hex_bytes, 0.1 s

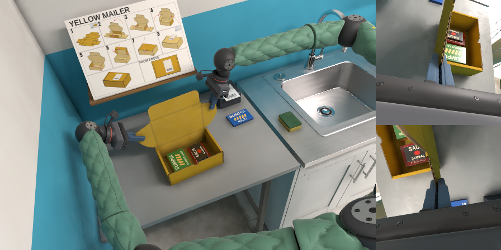R 7 766 848, -31 94 -15, -39 1 92, 2. L -282 791 722, 76 57 32, 40 -1 -92, 2. Base. Camera 956, -8 71 70, 99 12 0

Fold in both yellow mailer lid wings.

8007FF8007F07FA836FFC80B8017FF80C7F57DDFFF800800800
